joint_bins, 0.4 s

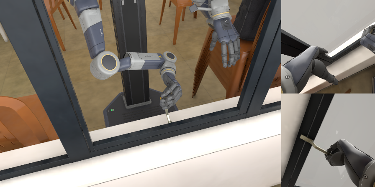R joints -13 45 -105 75 -28 -115 37, 434 0 746, 59 -79 -18, 81 58 12, 0, tips 16 51 120, 21 57 126, 3 49 123, -13 53 121, -28 51 109. L joints 85 41 -75 139 40 -100 25, 358 254 864, 0 0 -100, -100 0 0, 96, tips 15 12 123, 21 -106 124, 4 -106 125, -13 -107 122, -28 -104 102. Torso joints 469. Camera 1018 -199 1382, -72 14 -68, 25 97 -6

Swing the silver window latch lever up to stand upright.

111 119 142 106 109 139 82 0 128 128 128 128 128 128 128 128 128 128 128 128 128 128 128 128 129 129 127 129 128 128 255 128 128 128 128 128 128 128 128 128 128 128 128 128 128 128 127
